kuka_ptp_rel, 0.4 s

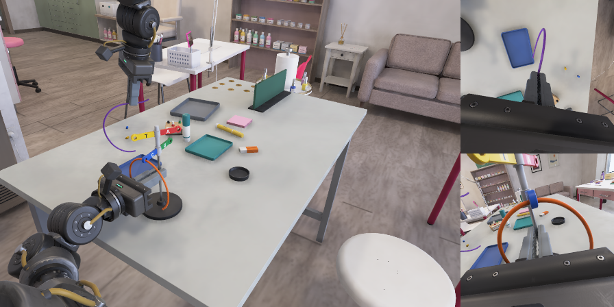R joints 31 -5 -105 77 72 -27 -157, 487 149 100, 91 42 1, 42 -91 0, 6. L joints 112 37 -129 101 -73 14 -28, 499 369 198, -11 16 -98, -5 99 16, 3. Torso joints 789. Base. Camera 296 -445 508, 47 73 -50, 86 -51 6

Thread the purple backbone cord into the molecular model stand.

R: PTP_REL {A1 -0.02, A2 -0.02, A3 0.01, A4 -0.15, A5 -0.07, A6 0.04, A7 0.13}
R: GRIP(0.2)
L: PTP_REL {A1 -0.11, A2 -8.53, A3 -1.26, A4 1.05, A5 1.99, A6 3.24, A7 -20.31}
L: GRIP(0.0)
